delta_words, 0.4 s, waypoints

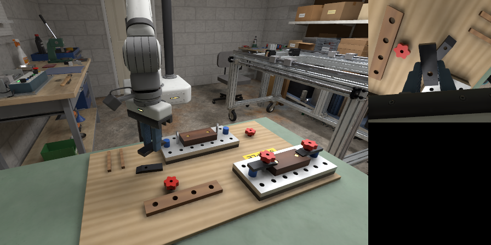R -87 280 410, 0 100 0, -79 0 62, 25. Base. Camera 404, 0 47 88, 100 1 0

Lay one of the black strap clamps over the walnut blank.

R right 37 down 2 away 88 cw 23 close 25 B500500500
